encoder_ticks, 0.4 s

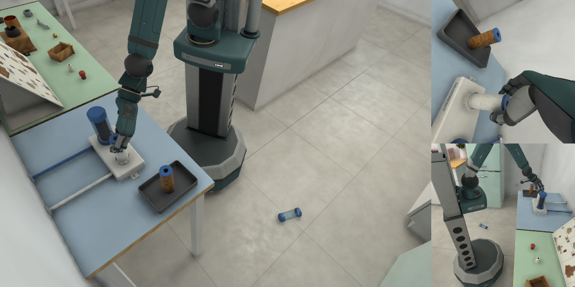R joints 5 26 118 -12 -46, 626 -65 923, 27 -46 -85, 87 50 1, 40, tips 14 18 125, 21 74 126, 4 72 125. Torso joints 599. Base. Camera 1016 343 1566, -60 -15 -78, -32 95 6
2107,2341,3392,1916,1525,40,14,18,125,21,74,126,4,72,125,599,0,0,2048

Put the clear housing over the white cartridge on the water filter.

2107,2341,3392,1916,1525,80,15,-1,125,21,95,125,4,94,126,599,0,0,2048
